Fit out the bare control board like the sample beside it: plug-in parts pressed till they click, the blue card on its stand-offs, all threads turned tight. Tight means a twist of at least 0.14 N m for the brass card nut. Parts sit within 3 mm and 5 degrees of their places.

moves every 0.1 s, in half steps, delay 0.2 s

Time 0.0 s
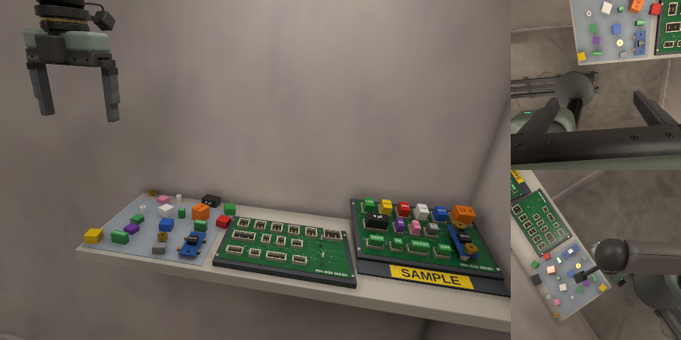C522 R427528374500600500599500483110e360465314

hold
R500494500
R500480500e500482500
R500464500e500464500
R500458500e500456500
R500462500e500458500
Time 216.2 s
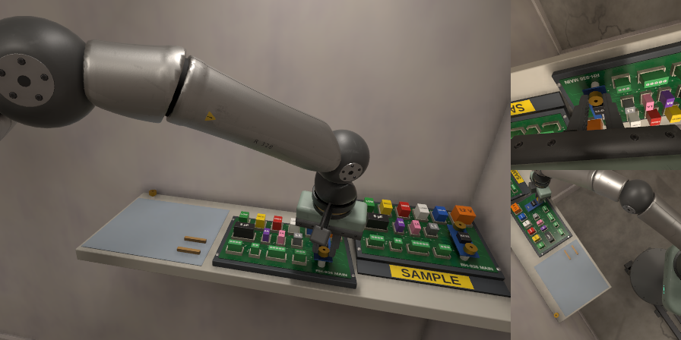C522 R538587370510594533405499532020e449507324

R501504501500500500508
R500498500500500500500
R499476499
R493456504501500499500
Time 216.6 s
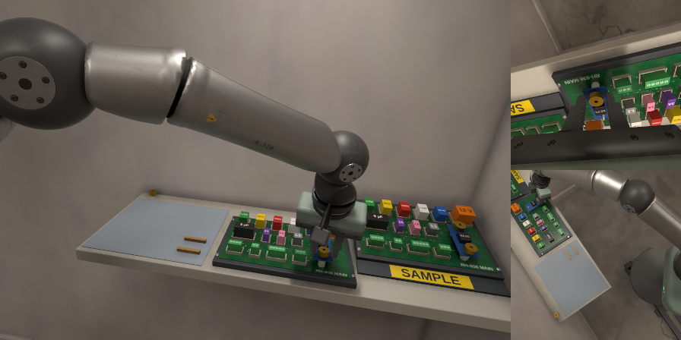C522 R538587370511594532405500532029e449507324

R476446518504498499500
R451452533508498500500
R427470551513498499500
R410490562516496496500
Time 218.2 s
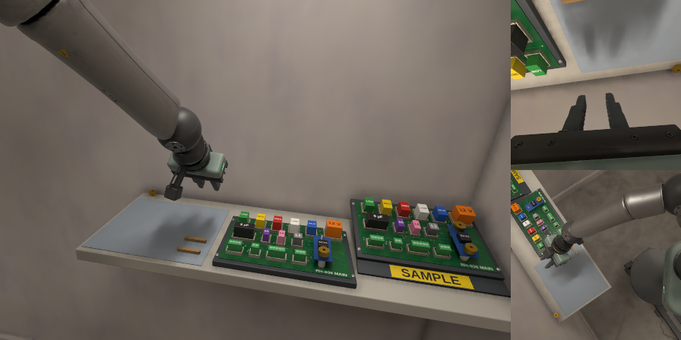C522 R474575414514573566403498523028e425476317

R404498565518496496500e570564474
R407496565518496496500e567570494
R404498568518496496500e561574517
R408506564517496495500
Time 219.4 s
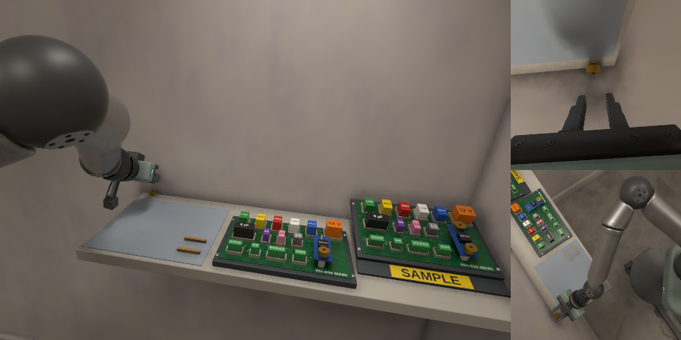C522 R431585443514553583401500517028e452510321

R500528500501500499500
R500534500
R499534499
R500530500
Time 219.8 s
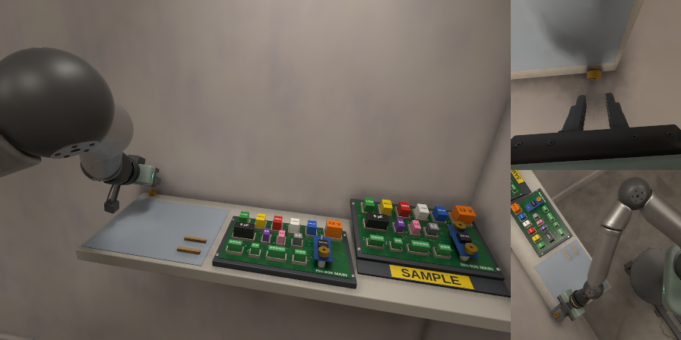C522 R431589443514553584401500517028e453514321

R500524500
R500514500
hold
hold
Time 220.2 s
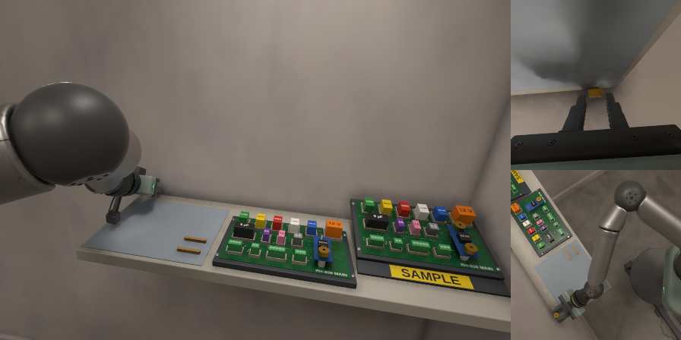C522 R431595443514553584401500517028e456521322

R500500500500500500471
hold
hold
hold
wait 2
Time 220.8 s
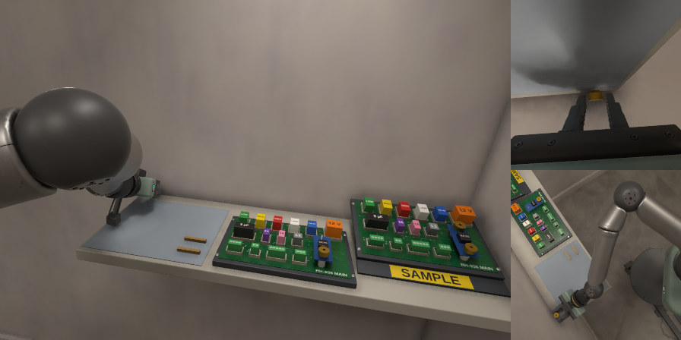C522 R431596443514553584401500517026e456521322

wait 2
R500476500
R501452499
R510440493
R526438486
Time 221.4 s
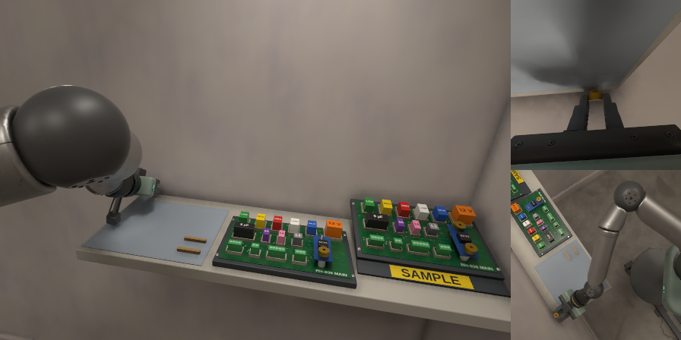C522 R431595443514553584401500517020e455519322

R557456470
R584480455
R600494448
R601500447
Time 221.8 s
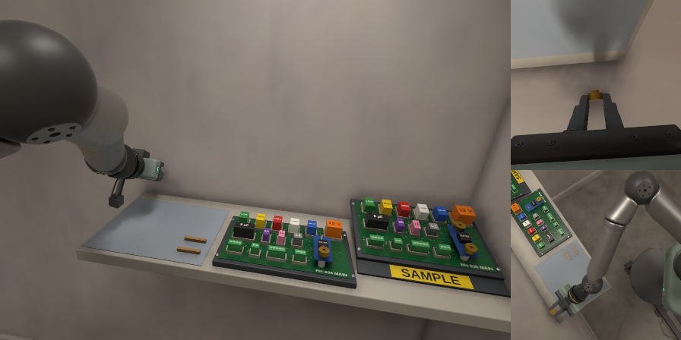C522 R438582440514553584401500517020e452507314

R601502447500502500500
R600500445
R600500445
R601500447
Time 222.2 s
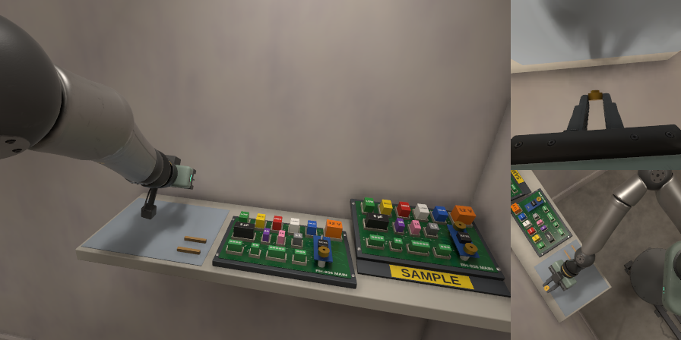C522 R460581428515553584401500517020e452506300

R600500448
R601500447
R601500447
R601500447500502500500
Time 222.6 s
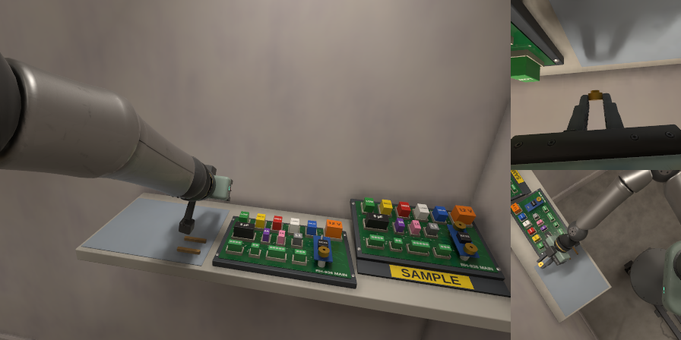C522 R480581417515553584402500517020e452506291

R598500446
R600500448e510524493
R600500448e513530496
R600502445e513528504
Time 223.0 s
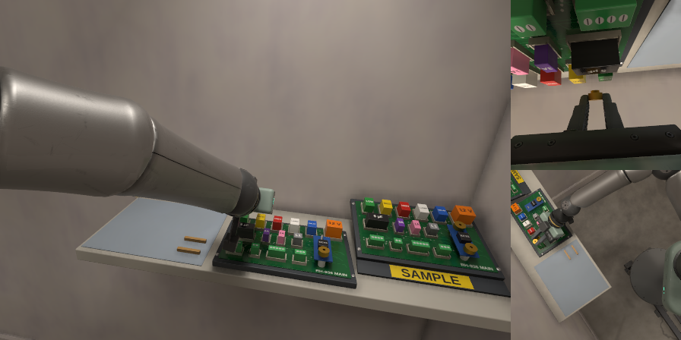C522 R505581403515553584402500518020e452508288

R600500448e515534510
R597500451
R579506457
R553508471
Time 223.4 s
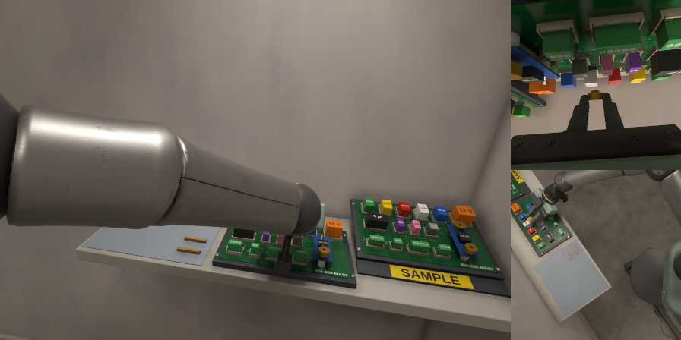C522 R528581391515553584402500518020e455515288

R529504486
hold
hold
hold
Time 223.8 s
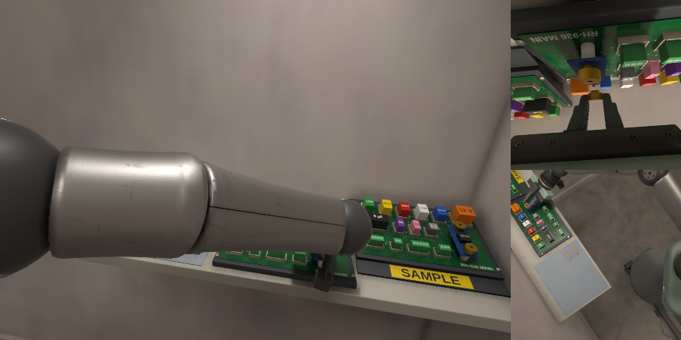C522 R540582385515553584402500518020e458522291

R500506500
R499512501
R499514501
R500514500
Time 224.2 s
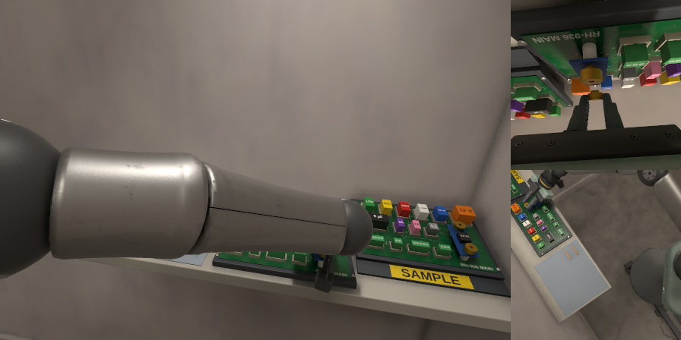C522 R540583385515553584402500518020e458522291

R500512500
R500508500
R500504500
hold
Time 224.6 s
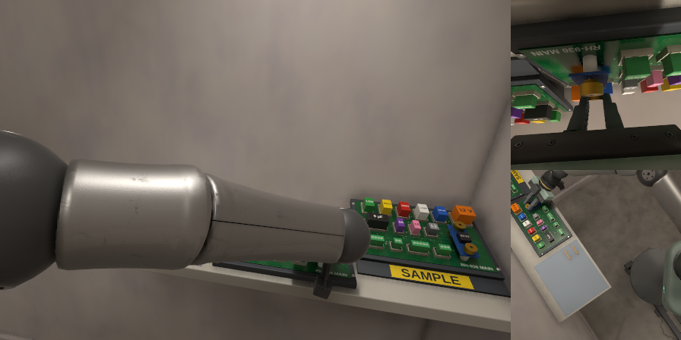C522 R540586385515553584402500518020e459524291

hold
R500504500500500500510
R500504500500500500508
hold
hold
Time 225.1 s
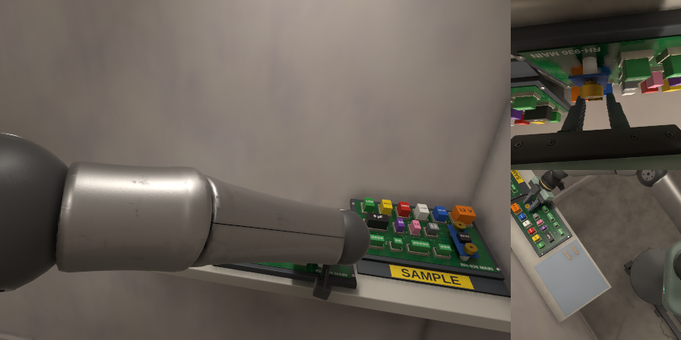C522 R540586385515552584402500518030e459524291

R500488500
R500466500
R500450497492496491500
R501446496476488476500
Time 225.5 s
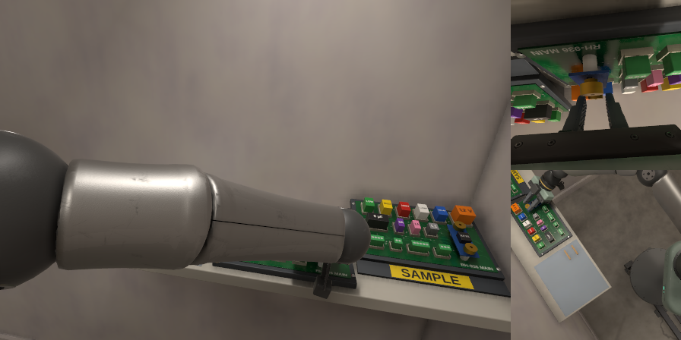C522 R540586385515552584402500518028e459524291

R502460493462478461500
R504482487451470453500
R506498486446464450540
R506500486441460451540
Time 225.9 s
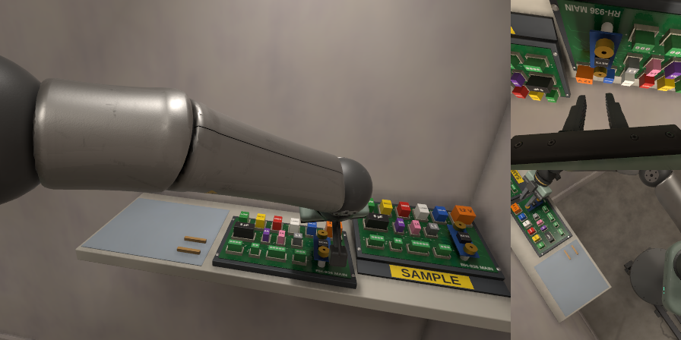C522 R541575383519566573403524503028e455512296

R506502486439456454540e481470558
R506502486438454459520e483480558
R506504486437452466500e485490562
R504500487435450471500
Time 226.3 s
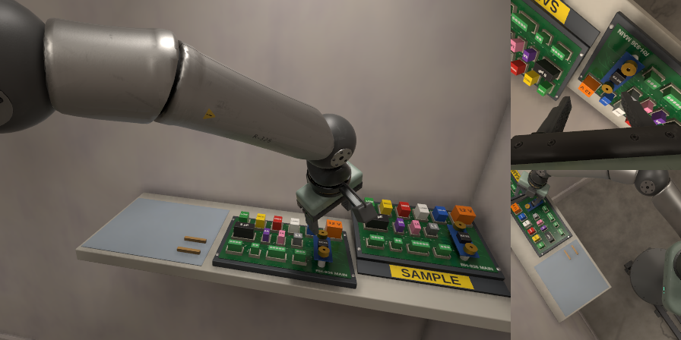C522 R542575380527584546424548457084e450503308

R504502487434450475500
R506504486432448479500
R504514487441454485500
R503530492456466492500
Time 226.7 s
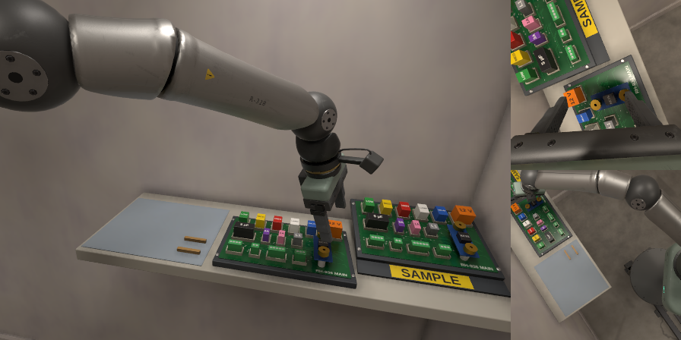C522 R543575377535593513460528413084e447502321

R501540496472480497500
R500544497484490498500
R499540499
R500534500
